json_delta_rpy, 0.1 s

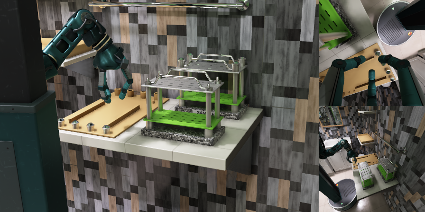R 290 -140 132, 4 -1 -100, -27 96 -2, 38, tips 0 -27 152, 23 14 153, -23 14 153. Base. Camera -945 -521 525, 93 18 -32, 18 -98 -3

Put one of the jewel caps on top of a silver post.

{"arm": {"position": {"x": -1.8, "y": 7.0, "z": -18.5}, "rotation": {"roll": 0.1, "pitch": 0.7, "yaw": -0.2}, "grip": 0.26}}
